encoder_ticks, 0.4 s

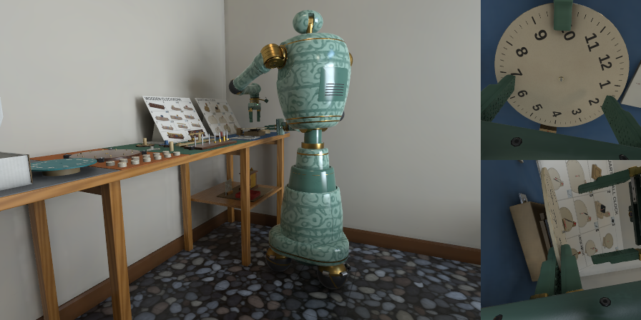R joints 0 -3 -21 84 106 -31 -6, 451 41 857, 68 73 -5, 5 3 100, 3. L joints 67 21 -72 80 99 -112 128, 507 102 908, 0 -1 -100, -59 81 0, 110. Torso joints 378. Base. Camera -1364 1101 983, 89 -42 -17, -43 -90 -2
2047,2016,1809,3008,3249,1699,1974,3,2806,2282,1225,2964,3180,777,3503,110,378,0,0,2048

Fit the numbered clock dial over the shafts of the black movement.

2051,2016,1811,3003,3252,1696,1972,0,2806,2283,1225,2964,3180,777,3503,110,378,0,0,2048
